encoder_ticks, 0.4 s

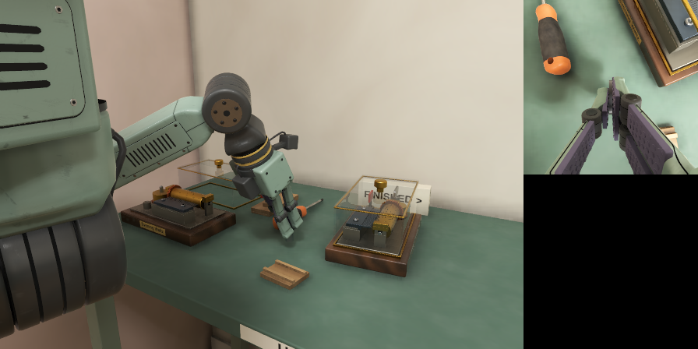R joints -68 75 68 138 104 96 -41, 646 -14 874, 43 -17 -88, -37 -93 -1, 3. Torso joints 595. Base. Camera 80 -282 1143, 84 47 -28, 48 -88 -3
1271,2898,2825,3618,3235,3135,1587,3,595,0,0,2048

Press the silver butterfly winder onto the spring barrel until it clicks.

1277,2909,2807,3619,3228,3147,1545,0,595,0,0,2048
